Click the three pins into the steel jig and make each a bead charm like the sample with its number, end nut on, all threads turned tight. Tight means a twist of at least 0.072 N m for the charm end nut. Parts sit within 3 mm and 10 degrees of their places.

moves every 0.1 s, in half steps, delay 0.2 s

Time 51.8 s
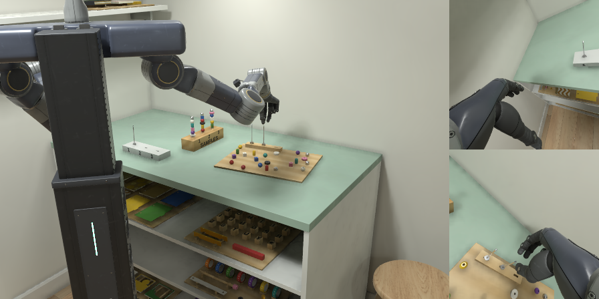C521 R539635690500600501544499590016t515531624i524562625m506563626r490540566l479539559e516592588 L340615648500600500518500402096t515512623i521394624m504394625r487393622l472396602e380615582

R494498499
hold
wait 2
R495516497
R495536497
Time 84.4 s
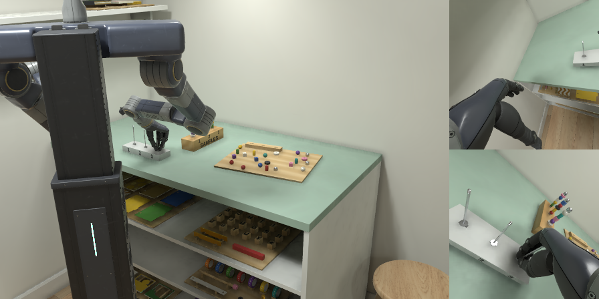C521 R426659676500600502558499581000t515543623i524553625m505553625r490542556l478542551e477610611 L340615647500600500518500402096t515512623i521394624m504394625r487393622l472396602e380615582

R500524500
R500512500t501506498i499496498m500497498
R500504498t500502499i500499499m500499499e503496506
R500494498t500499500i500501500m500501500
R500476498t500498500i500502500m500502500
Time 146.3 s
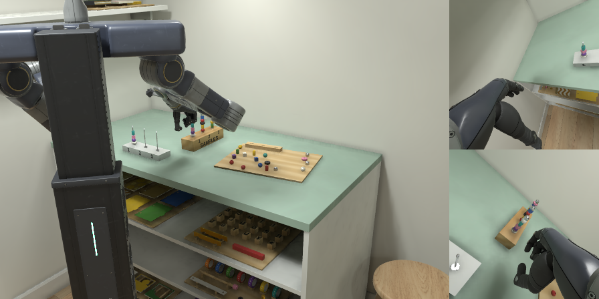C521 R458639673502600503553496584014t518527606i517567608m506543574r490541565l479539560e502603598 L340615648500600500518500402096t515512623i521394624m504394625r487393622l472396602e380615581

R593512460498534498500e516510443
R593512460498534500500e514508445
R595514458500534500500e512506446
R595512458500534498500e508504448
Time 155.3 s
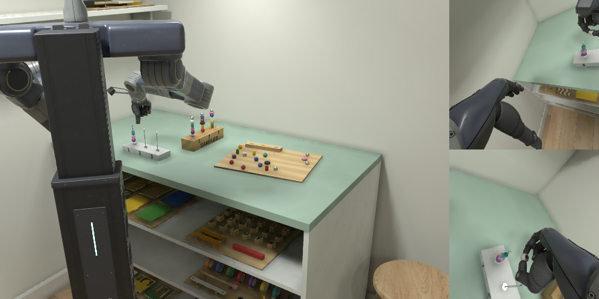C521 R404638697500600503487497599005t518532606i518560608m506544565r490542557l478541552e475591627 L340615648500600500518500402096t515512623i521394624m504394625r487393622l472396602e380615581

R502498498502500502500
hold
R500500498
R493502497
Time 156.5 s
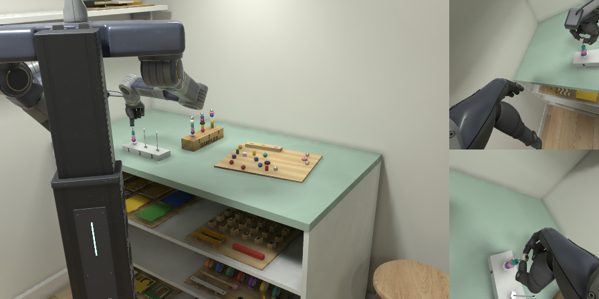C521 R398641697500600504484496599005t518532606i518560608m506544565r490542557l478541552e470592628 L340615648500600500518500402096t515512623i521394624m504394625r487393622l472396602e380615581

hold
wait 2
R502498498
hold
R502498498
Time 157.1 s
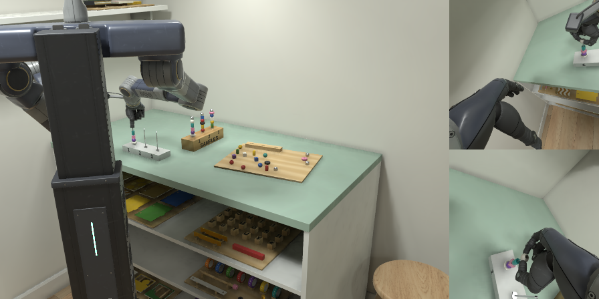C521 R398643697500600504484496599005t518532606i518560608m506544565r490542557l478541552e470593627 L340615648500600500518500402096t515512623i521394624m504394625r487393622l472396602e380615581

hold
hold
R500506498
R500514498
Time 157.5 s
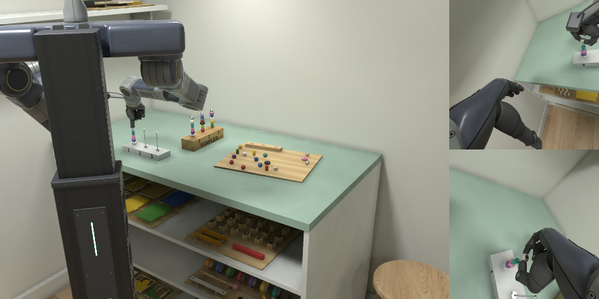C521 R398643697500600504484496599005t518532606i518560608m506544565r490542557l478541552e470593627 L340615648500600500518500402096t515512623i521394624m504394625r487393622l472396602e380615581

R500518498
R500516498t500501499i500496498
R500508498i500499500
Rt500499500i500501500
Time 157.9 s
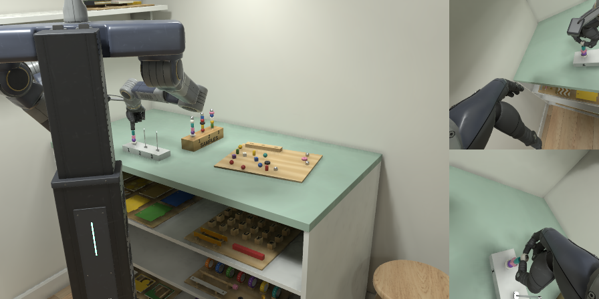C521 R398646697500600504484496599005t518532606i518560608m506544565r490542557l478541552e470594627 L340615648500600500518500402096t515512623i521394624m504394625r487393622l472396602e380615581

R500498498t500497501i500502500
Rt500496502i500503500
Rt500495501i500504500
Rt499497499i499505499m500499504r500500503l500499503
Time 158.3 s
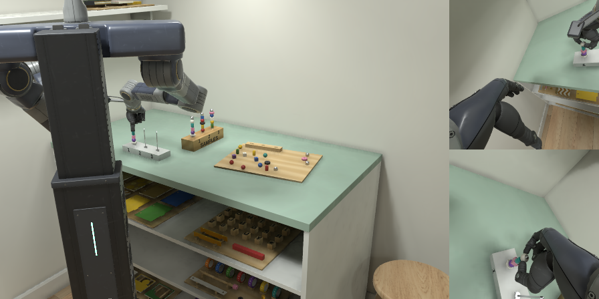C521 R398646697500600504484496599008t518530607i518562608m506544565r490542557l478541552e470594626 L340615648500600500518500402096t515512623i521394624m504394625r487393622l472396602e380615581

Rm500500506r500499504l500499504
Rm500499507r500499503l500499503
Rm500500505r500500502l500500502
Rm500500503r500500502l500500502
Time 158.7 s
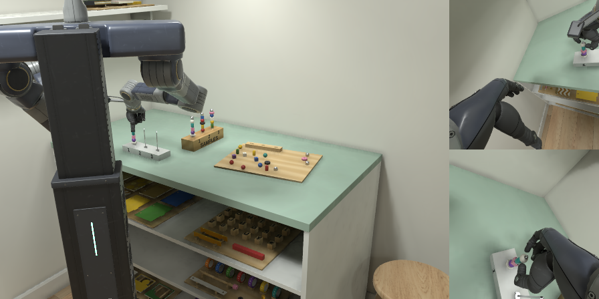C521 R398646697500600504484496599014t517526606i517567607m506544569r490541561l478540555e470594626 L340615648500600500518500402096t515512623i521394624m504394625r487393622l472396602e380615581

Rm500500502
Rr500500502l501500502
Rm500500501r500500502
Rr500500502
R500496498l500500501
R501480496r500499501e503486508
R505462495r500499501
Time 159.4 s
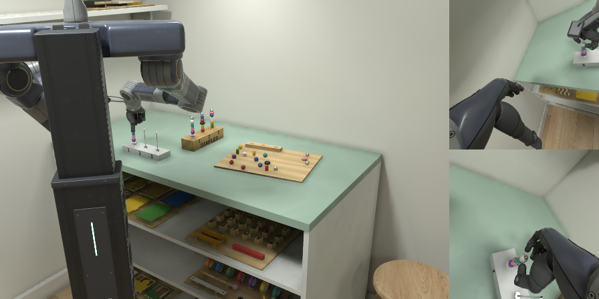C521 R398646697500600504484496599014t517526606i517568607m506543574r490541565l479540558e470594626 L340615648500600500518500402096t515512623i521394624m504394625r487393622l472396602e380615581

R517456489500506500500
R530460483500514500500
R549476475500520500500
R566490466498526500500
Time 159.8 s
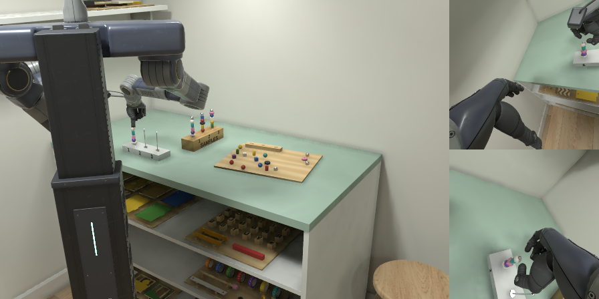C521 R400640696500600504486496599014t517526606i517568607m506543574r490540566l478540559e472592627 L340615648500600500518500402096t515512623i521394624m504394625r487393622l472396602e380615581

R579496460498530500500e549514473
R589498457500532500500e552516466
R592502454500534498500e550522458
R590504452498534498500e546522455
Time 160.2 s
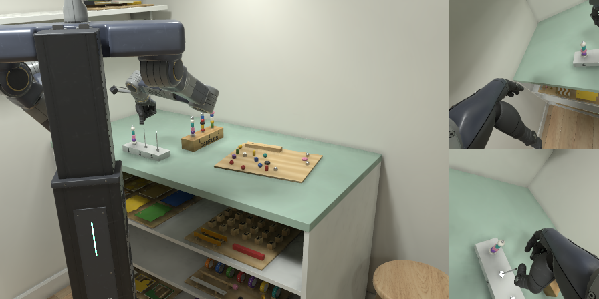C521 R411637691500600504502496600014t517526606i517568607m506543574r490540566l478540559e482594622 L340615648500600500518500402096t515512623i521394624m504394625r487393622l472396602e380615581

R590506452498534498500e544522453
R590510454500534500500e541522447
R590516454500534500500e536524444
R590520454498534498500e532522443
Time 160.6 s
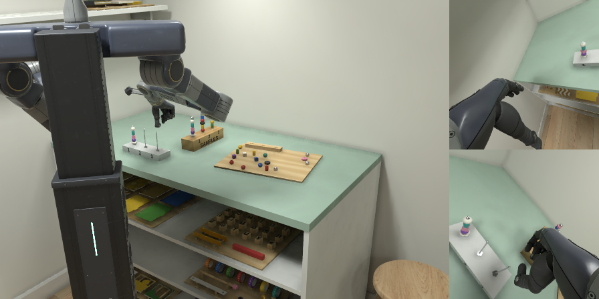C521 R434637680501600504531496595014t517526606i517568607m506543574r490540566l478540559e493599612 L340615648500600500518500402096t515512623i521394624m504394625r487393622l472396602e380615582

R588524455498534498500e528522441
R589526457500534498500e523520438
R587526457500534498500e521518436
R586524455500534500500e517514439
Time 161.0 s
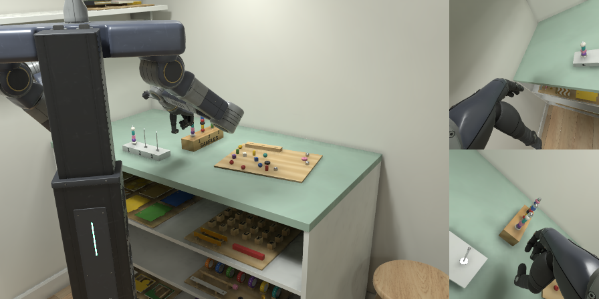C521 R454642670501600503554496584014t517526606i517568607m506543574r490540566l478540559e501605598 L340615648500600500518500402096t515512623i521394624m504394625r487393622l472396602e380615582

R586524455498534500500e515514437
R589524457498534500500e511512440
R587524457500534498500e510508442
R587524457500534498500e506508445
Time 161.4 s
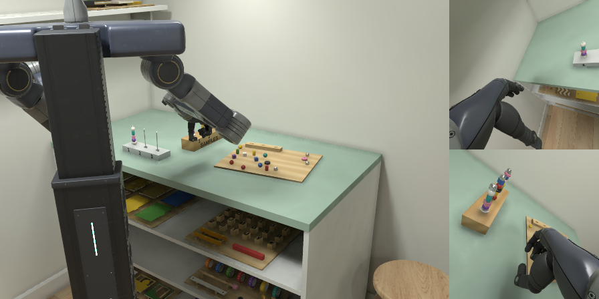C521 R474648661502600503574497567014t517526606i517568607m506543574r490540566l478540559e505609583 L340615648500600500518500402096t515512623i521394624m504394625r487393622l472396602e380615582

R581522458500532500500e503506451
R573520461500530500500e502504459
R556514469500522498500
R538508480500514498500
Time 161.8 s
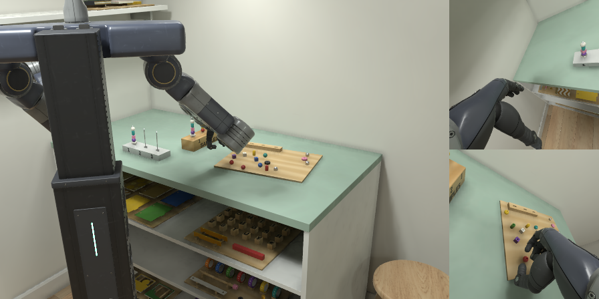C521 R494653652502600502589497546014t517526606i517568607m506543574r490540566l478540559e507610570 L340615648500600500518500402096t515512623i521394624m504394625r487393622l472396602e380615582

R519504489500508500500
hold
hold
hold
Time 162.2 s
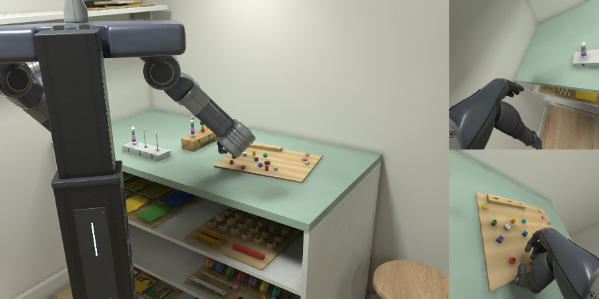C521 R503656647503600502594497534014t517526606i517568607m506543574r490540566l478540559e507611564 L340615648500600500518500402096t515512623i521394624m504394625r487393622l472396602e380615582

hold
R498498498
hold
R498498498
hold
R498498498
hold
R498500498
R500514502
R501528504
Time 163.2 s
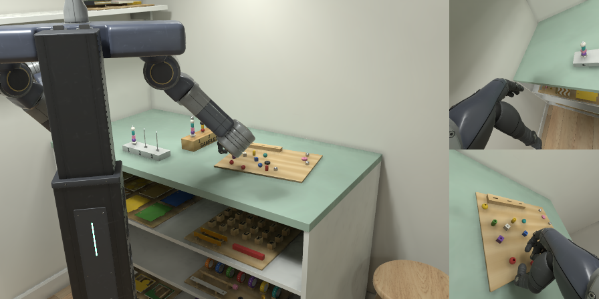C521 R503656647503600502594497534014t517526606i517568607m506543574r490540566l478540559e507611564 L340615648500600500518500402096t515512623i521394624m504394625r487393622l472396602e380615582

R501540504498500498500
R501546504
R500538500e494504501
R500526498e498500500
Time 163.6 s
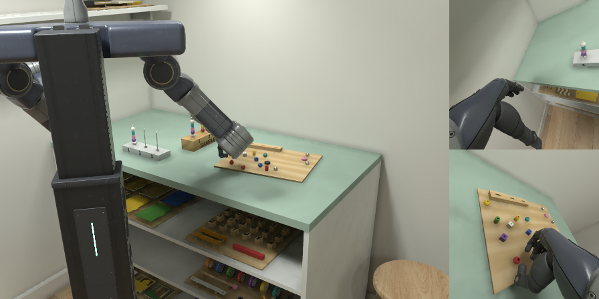C521 R503662648503600501594497534014t517526606i517568607m506543574r490540566l478540559e505612565 L340615648500600500518500402096t515512623i521394624m504394625r487393622l472396602e380615582

R500512498502500500500
hold
hold
Rt501504500i501496500
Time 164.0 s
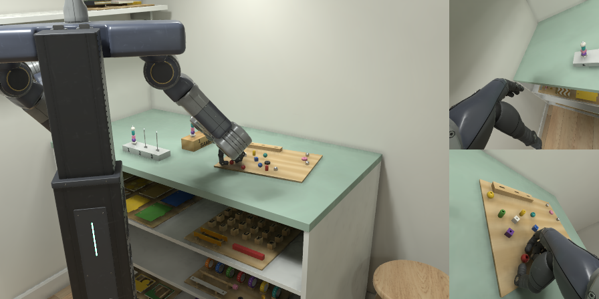C521 R504668649503600501594496534014t517526606i517568607m506543574r490540566l478540559e504613565 L340615648500600500518500402096t515512623i521394624m504394625r487393622l472396602e380615582

Rt501505500i501495500
hold
Ri500495500
Rt500501500i500495500
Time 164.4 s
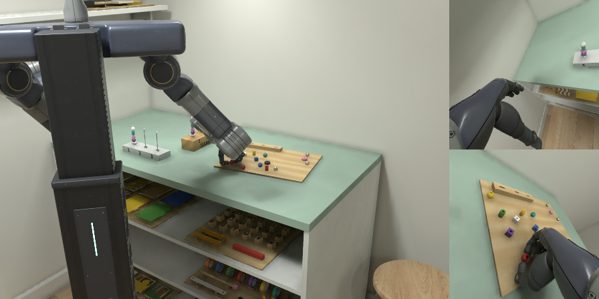C521 R503668649503600501594496534009t518530606i518564608m506543574r490540566l478540559e504613565 L340615648500600500518500402096t515512623i521394624m504394625r487393622l472396602e380615582

Rt500502500i500498500
Rt500499499i500499499
Rt500502498i500498498m500500497r500500497l500500498
Rl501500497
Rt500504499i500496499m500500497r500500497
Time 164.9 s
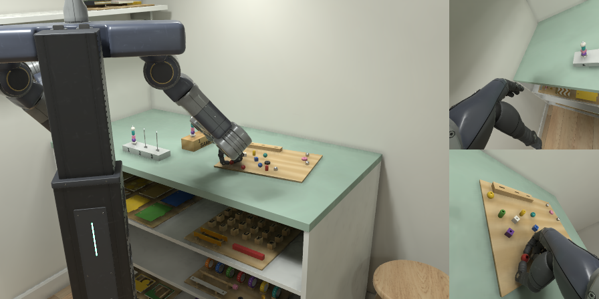C521 R503668649503600501594496534006t518531607i518561608m506543574r490540566l478540559e504613565 L340615648500600500518500402096t515512623i521394624m504394625r487393622l472396602e380615582

Rm500500497r500500497l501501498
Rm500500497r500500497l500500498
Ri501496498m500500497r500500497l500500498
R500496498m500500497r500501497l500500498
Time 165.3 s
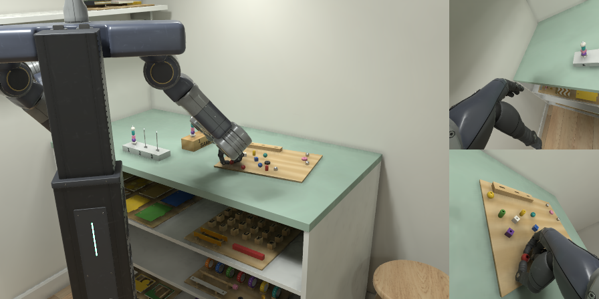C521 R503668649503600501594496534005t518532606i518561608m506543570r490540562l479540556e504613565 L340615648500600500518500402096t515512623i521394624m504394625r487393622l472396602e380615582

R498478498
R494458499500498500500m500501498l500501498
R482450505500490500500
R468450513500482500500m500501498r499501499
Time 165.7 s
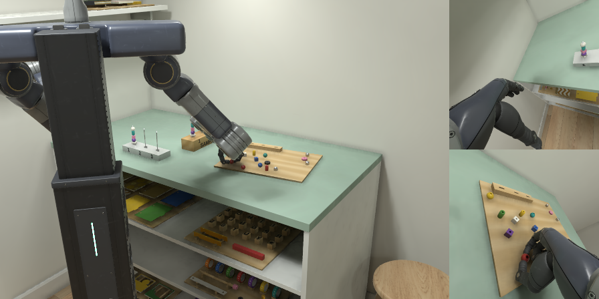C521 R503667649503600501594496534005t518532606i518561608m506543567r491541559l479540554e504613565 L340615648500600500518500402096t515512623i521394624m504394625r487393622l472396602e380615582

R448458520500474500500e512486527
R435468526500470500500e510488537
R424472532500466500500e504492542
R420472534500464500500e499492547
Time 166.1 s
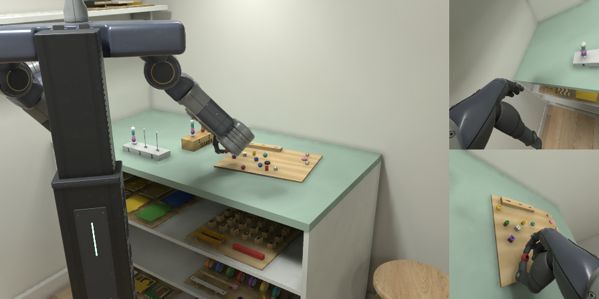C521 R497656652503600501589496546005t518532606i518561608m506545564r490542558l478541552e507610568 L340615648500600500518500402096t515512623i521394624m504394625r487393622l472396602e380615582

R418474534500464500500e497490549
R418474532500464500500e495490551
R420472532502464500500e494488553
R420474532500464502500e492486554
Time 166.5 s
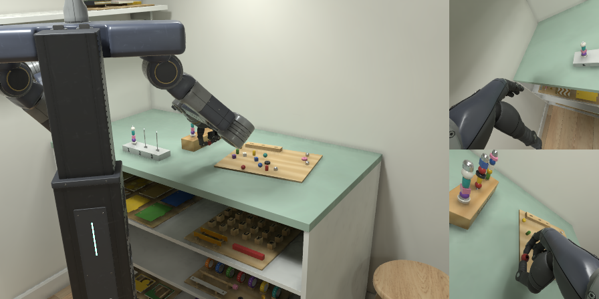C521 R479651660503600502573497568005t518532606i518561608m506545564r490542558l478541552e507608578 L340615648500600500518500402096t515512623i521394624m504394625r487393622l472396602e380615582

R420474534500464502500e488484556
R420474534502464500500e486482557
R420472532502464500500e482480557
R418472532500464502500e480478558
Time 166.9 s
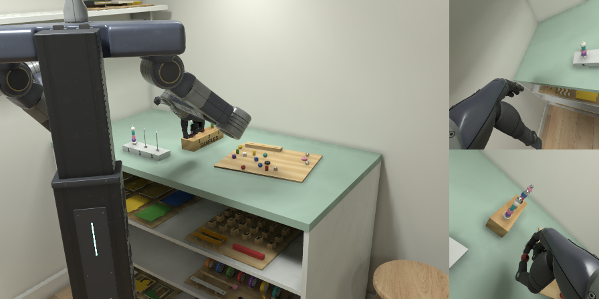C521 R461645667502600502552497586005t518532606i518561608m506545564r490542558l478541552e505605591 L340615648500600500518500402096t515512623i521394624m504394625r487393622l472396602e380615582

R418476534500464502500e476478556
R418480534500464500500e474478554
R418486532500464500500e469480551
R418490534502464502500e467480547
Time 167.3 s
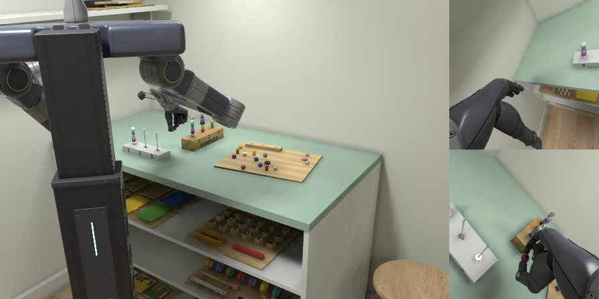C521 R443640676501600503526497597005t518532606i518561608m506545564r490542558l478541552e500600604 L340615648500600500518500402096t515512623i521394624m504394625r487393622l472396602e380615582

R420498534502466502500e466480543
R426502531500468502500
R441504523500474502500
R460502516502482500500
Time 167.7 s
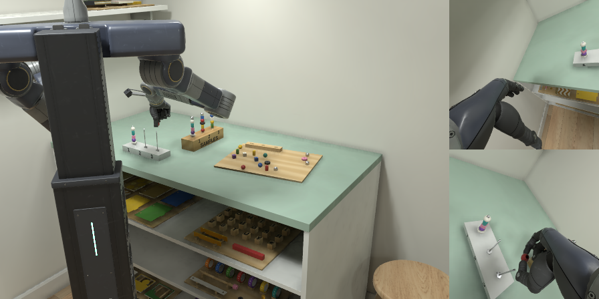C521 R425638684500600503499497600005t518532606i518561608m506545564r490542558l478541552e493595615 L340615648500600500518500402096t515512623i521394624m504394625r487393622l472396602e380615581

R481500507
hold
R500500498500500502500
R500498498
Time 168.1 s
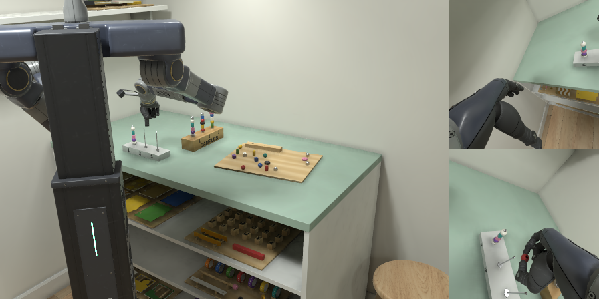C521 R415639688500600503484497599005t518532606i518561608m506545564r490542558l478541552e488594619 L340615648500600500518500402096t515512623i521394624m504394625r487393622l472396602e380615581

hold
R498500498
R491502495
R483502494
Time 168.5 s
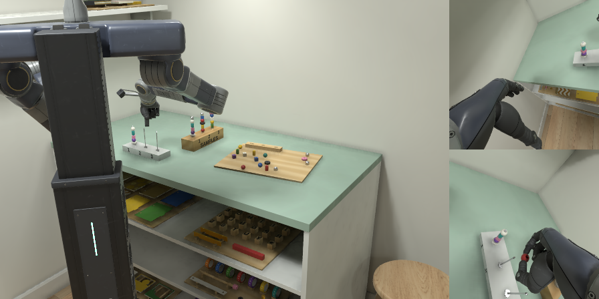C521 R415639688499600503484497599005t518532606i518561608m506545564r490542558l478541552e488594619 L340615648500600500518500402096t515512623i521394624m504394625r487393622l472396602e380615581

R483506494
R487510494
R491510495
R497510496
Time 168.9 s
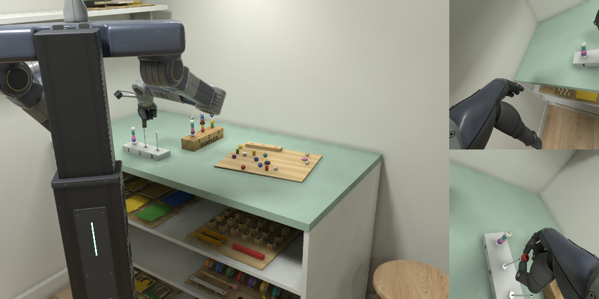C521 R412640687499600503484497599005t518532606i518561608m506545564r490542558l478541552e486595620 L340615648500600500518500402096t515512623i521394624m504394625r487393622l472396602e380615581

R500510498
R500508498
hold
hold
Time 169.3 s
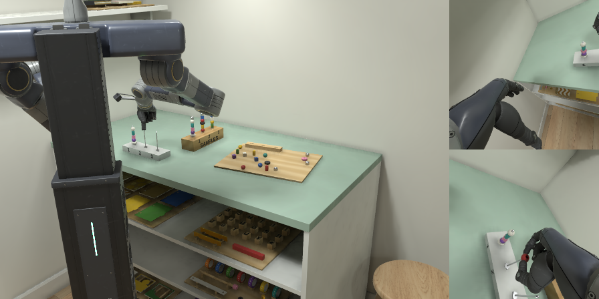C521 R412643687499600503484497599005t518532606i518561608m506545564r490542558l478541552e485596620 L340615648500600500518500402096t515512623i521394624m504394625r487393622l472396602e380615581

hold
R500518498e498502500
R500540498e495510497
R500556498e493520491
R497562496t501502499r500501500e490524487
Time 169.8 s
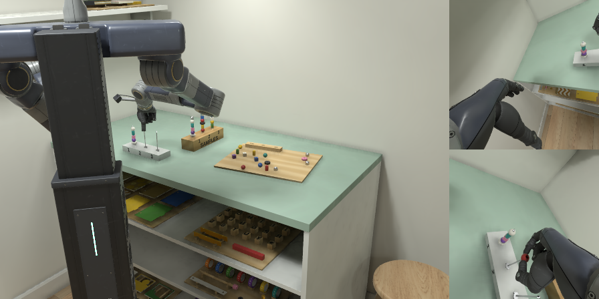C521 R412645687499600503485497599005t518532606i518561608m506545564r490542558l478541552e485596619 L340615648500600500518500402096t515512623i521394624m504394625r487393622l472396602e380615581

R499558496e488520490
R500544498i500497499
R500524498t500501500i500499500r500499500
Rt499499500i500501500
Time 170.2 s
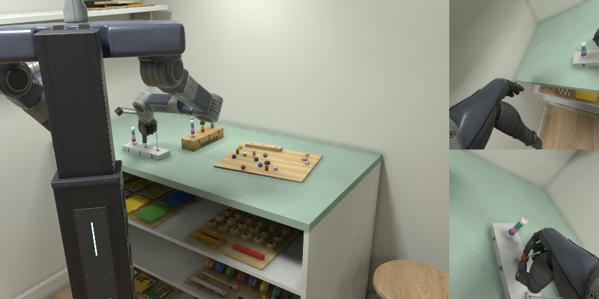C521 R412658687499600503484497599005t518532606i518561607m506545564r490542558l478541552e483601617 L340615648500600500518500402096t515512623i521394624m504394625r487393622l472396602e380615582

Rt499498500i500502500
Rt499496501i500503499
Rt500495500i500504499
Ri500504500m500499504r500500503l500499503
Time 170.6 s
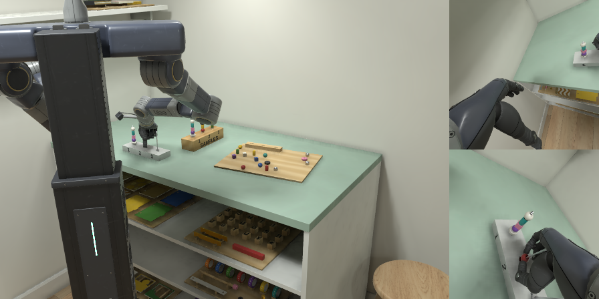C521 R412661687499600503484497599007t518531606i518562608m506545564r490541558l478541552e483602616 L340615648500600500518500402096t515512623i521394624m504394625r487393622l472396602e380615581

Ri499503500m500500506r500500504
Rm500500506r500499503
Rm500500506r500500502l500500502
Rr500500502
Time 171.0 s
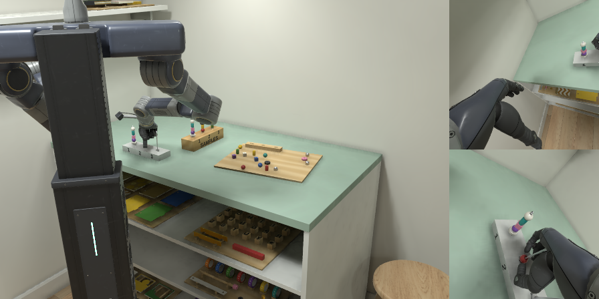C521 R412661687499600503484497599014t517526607i518566607m506544566r490541559l478540554e483602616 L340615648500600500518500402096t515512623i521394624m504394625r487393622l472396602e380615581

Rr500500502l500500502
Rm500500501r500500502
R500494498r500500502l501500502
R500478498r500500502
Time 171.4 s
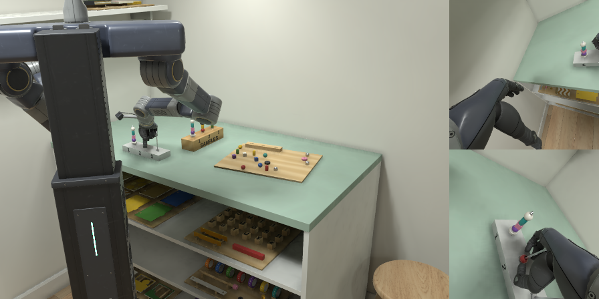C521 R412661687499600503484497599015t518526606i517567607m506544573r490541563l478540557e483602616 L340615648500600500518500402096t515512623i521394624m504394625r487393622l472396602e380615582

R500456498
R500430498r500499501l500499501
R502416498t500503500i500498501e511466521
R508420497t499503499i500498499e515464518
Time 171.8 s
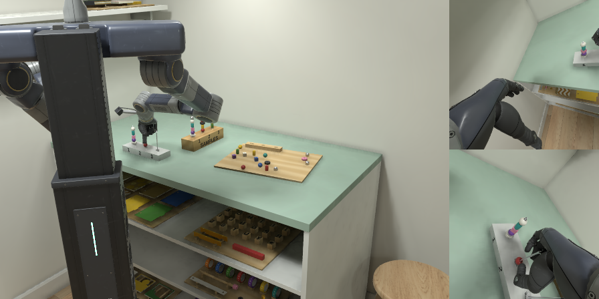C521 R412654687499600503485497599015t518526606i517567607m506544574r490541565l479540559e484601617 L340615648500600500518500402096t515512623i521394624m504394625r487393622l472396602e380615582

R518432495500502500500t500502500i500498500e518472510
R539450492500504500500t500501499i500498499
R559464491500506500500t500500501i500499501
R579470488500508500500t500501500i500498500
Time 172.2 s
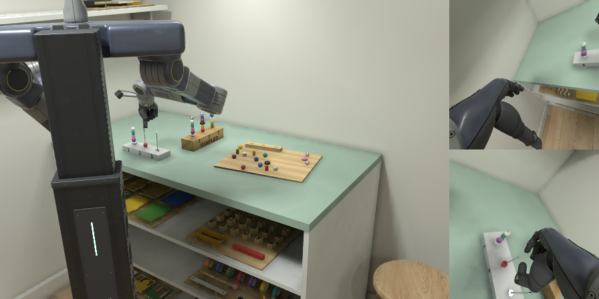C521 R415638686499600503486496599011t517529606i517566607m506544574r490540566l478539559e487594620 L340615648500600500518500402096t515512623i521394624m504394625r487393622l472396602e380615582

R591474485500510498500t500500501i500500501e557494459
R595478484500510500500e556490455
R591480486500508500500i500501500
R577488489498508500500
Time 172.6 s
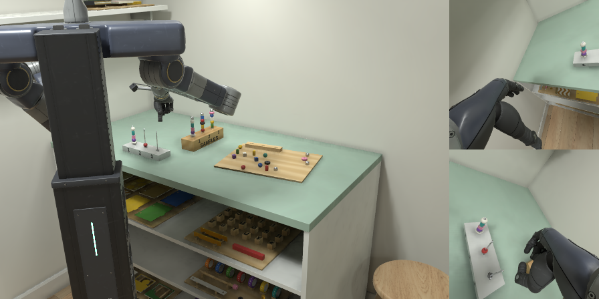C521 R433632684500600504492496600010t517529607i518564608m506544574r490540566l478539559e498593612 L340615648500600500518500402096t515512623i521394624m504394625r487393622l472396602e380615582

R563498491498508498500
R569510490500508498500e528504457
R581522488500508500500e532506443
R591528485500508500500e529510437
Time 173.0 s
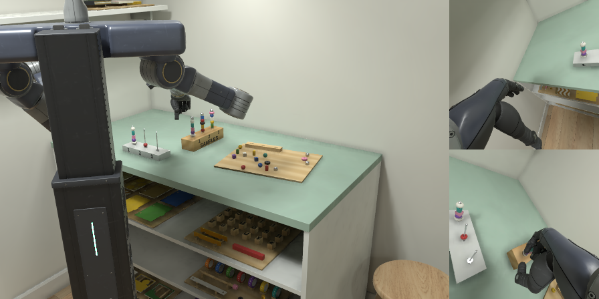C521 R450630682500600503498497600010t517529607i518565608m506544574r490540566l478539559e508593602 L340615648500600500518500402096t515512623i521394624m504394625r487393622l472396602e380615582

R597530484500510500500e525510436
R597530484500510500500e519508439
R597530486500510500500e516506443
R597530486500512498500e513504450
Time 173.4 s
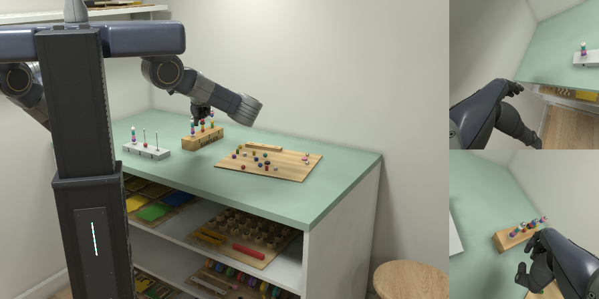C521 R472637679500600503506497600010t517529607i518565608m506544574r490540566l478539559e514595588 L340615648500600500518500402096t515512623i521394624m504394625r487393622l472396602e380615582

R597528486500512498500e509502454
R597530486500510500500e508500458
R597530484500510500500e507500463
R597528484502510500500e505498469
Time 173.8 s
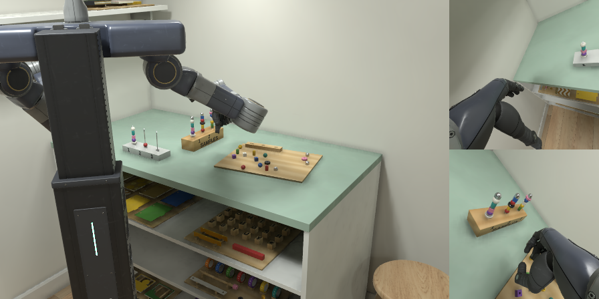C521 R491643677501600503513497599010t517529607i518565608m506544574r490540566l478539559e517596576 L340615648500600500518500402096t515512623i521394624m504394625r487393622l472396602e380615582

R595528486502510500500e504496475
R593528486500510498500
R583526488500510498500
R563518489
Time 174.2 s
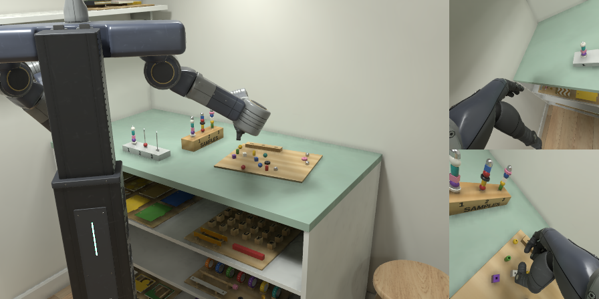C521 R515651674500600503521497598010t517529607i518565608m506544574r490540566l478539559e519595568 L340615648500600500518500402096t515512623i521394624m504394625r487393622l472396602e380615582

R541510492502504500500
R521504495
hold
hold
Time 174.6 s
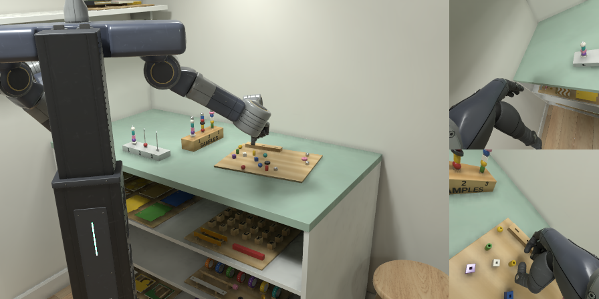C521 R528655672501600504526496597010t517529607i518565608m506544574r490540566l478539559e519595567 L340615648500600500518500402096t515512623i521394624m504394625r487393622l472396602e380615582

hold
R495512497
R493530497
R491542497498500500500e493512509
R493546497e492512511
